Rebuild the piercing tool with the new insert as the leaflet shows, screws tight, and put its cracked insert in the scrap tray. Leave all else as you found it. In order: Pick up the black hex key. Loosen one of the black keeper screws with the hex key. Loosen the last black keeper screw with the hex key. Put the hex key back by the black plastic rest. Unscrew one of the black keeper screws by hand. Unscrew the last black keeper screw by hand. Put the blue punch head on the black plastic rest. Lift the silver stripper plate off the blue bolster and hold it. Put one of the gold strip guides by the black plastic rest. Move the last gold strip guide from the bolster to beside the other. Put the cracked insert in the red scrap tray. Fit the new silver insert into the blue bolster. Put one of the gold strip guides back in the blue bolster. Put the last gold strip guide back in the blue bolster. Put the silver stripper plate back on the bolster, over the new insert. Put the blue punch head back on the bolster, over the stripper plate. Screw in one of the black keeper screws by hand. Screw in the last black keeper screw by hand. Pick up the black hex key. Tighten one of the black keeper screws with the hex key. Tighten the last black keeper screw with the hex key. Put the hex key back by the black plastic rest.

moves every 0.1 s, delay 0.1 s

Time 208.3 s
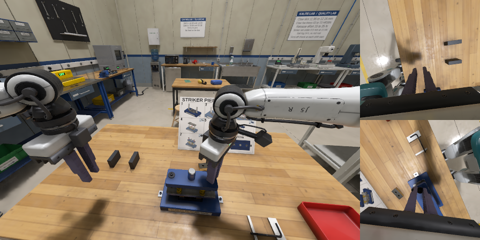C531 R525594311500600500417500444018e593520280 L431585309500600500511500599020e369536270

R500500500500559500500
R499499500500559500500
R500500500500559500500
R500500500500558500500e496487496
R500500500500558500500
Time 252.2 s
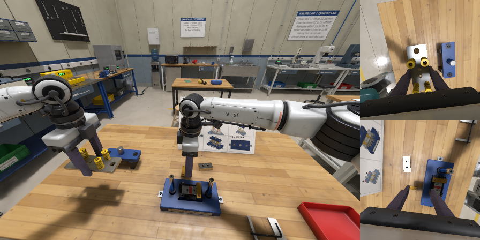C531 R511603324500600501489501401070e577530289 L425590322500600500510500599058e371537271

R518499461
R512508474
R506514488
R502512496
R500506499
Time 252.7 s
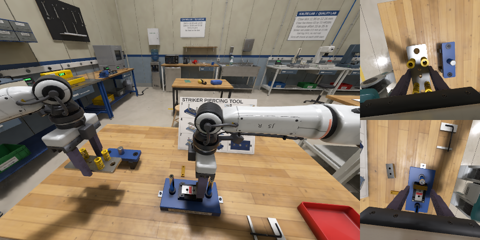C531 R516606312500600501489501401070e586530286 L425590322500600500510500599058e371537271

R500503499
hold
hold
hold
R500508499
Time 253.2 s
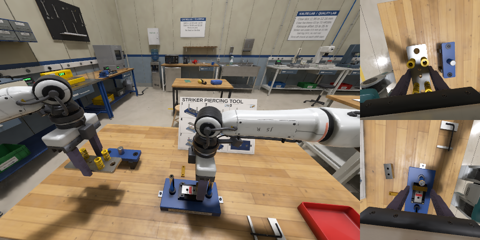C531 R516607312500600500489500401070e586531286 L425590322500600500510500599058e371537271

R500516499
R500516500
R500512500
R500506500
hold
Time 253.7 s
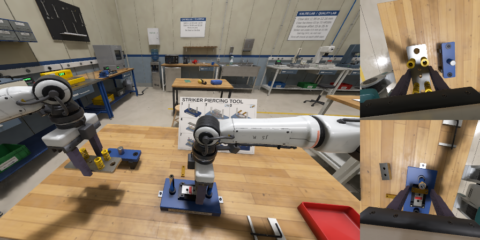C531 R516614312500600500489500401070e585534287 L425590322500600500510500599058e371537271

hold
R500500499500500500460
R500500499500500500460
R500500500500500500460
R500500499500500500460
R500498499500500500490
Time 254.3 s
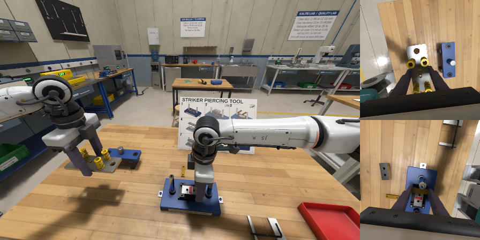C531 R515614312500600500489500401055e585534287 L425590322500600500510500599058e371537271

R501492499500500500490
R500484501500500500490
R499480512
R497482526
R495492538
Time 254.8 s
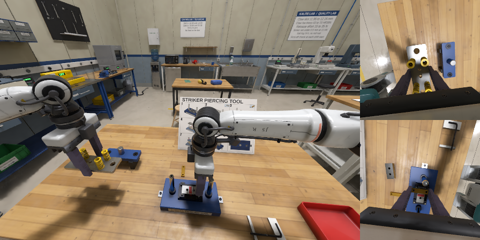C531 R515606318500600500489500401055e583531287 L425590322500600500510500599058e371537272

R494502545
R494511546
R495519543
R497531528
R499541513
